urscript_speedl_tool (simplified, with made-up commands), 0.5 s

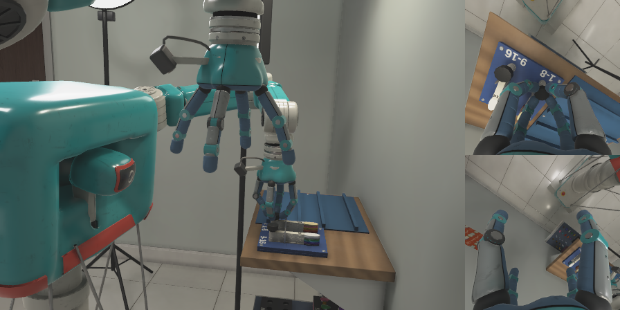R 1 98 485, 0 100 0, 29 0 96, 126, tips 0 -73 123, 72 0 123, 0 72 123, -72 0 123. L 103 309 840, 0 100 0, -93 0 38, 19, tips 0 15 123, 16 0 123, 0 -17 123, -16 0 124. Base. Camera 355, 1 21 98, 100 -3 0

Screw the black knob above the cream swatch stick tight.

right: speedl(in_tool([0.000, 0.000, 0.000, 0.00, 0.00, 0.00]), a=5)
right: rq_move(0)
right: set_thumb([0.000, 0.000, 0.000])
right: set_index([0.000, 0.000, 0.000])
right: set_middle([0.000, 0.000, 0.000])
right: set_ring([0.000, 0.000, 0.000])
left: speedl(in_tool([0.000, 0.000, 0.000, 0.00, 0.00, 0.00]), a=5)
left: rq_move(247)
left: set_thumb([0.000, 0.000, 0.000])
left: set_index([0.000, 0.000, 0.000])
left: set_middle([0.000, 0.000, 0.000])
left: set_ring([0.000, 0.000, 0.000])
set_base([0.000, 0.000, 0.000])
